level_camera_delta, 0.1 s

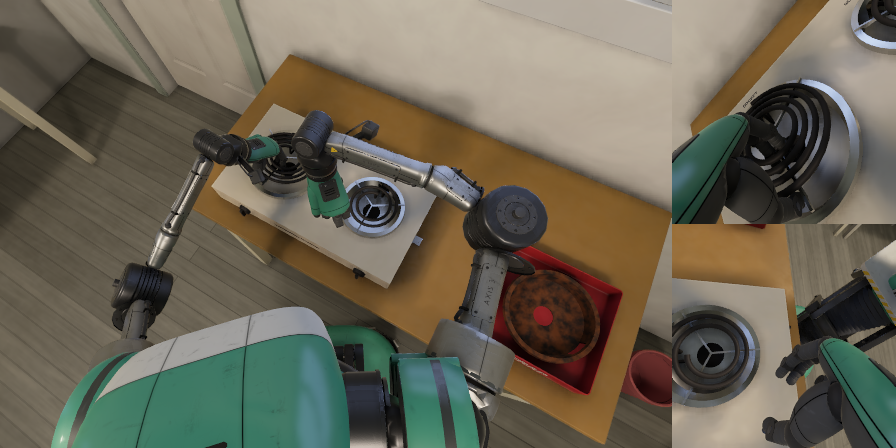R -47 706 317, -14 93 34, 32 37 -87, 46, tips 15 16 124, 24 77 126, 6 77 125, -10 40 66, -21 39 59. L -213 794 441, -7 100 -7, -68 -10 -73, 30, tips 15 -17 123, 23 -67 124, 6 -58 121, -10 -43 56, -22 -41 51. Base. Camera 888, -5 94 34, 100 6 0

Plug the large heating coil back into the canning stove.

R500500499500500500501t500500500i500500499m500500500r500500500l500500500 L508503512500500500486t503467492i498511497m500501500r500500500l500500500 B500500500
